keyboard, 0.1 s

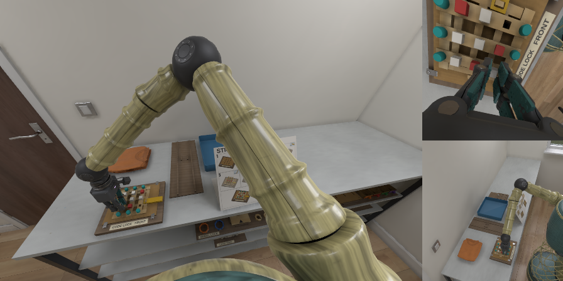R -405 592 325, -1 100 -1, 19 -1 -98, 14. Base. Camera 1501, 0 60 80, 100 0 0

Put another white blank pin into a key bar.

> f2 x14
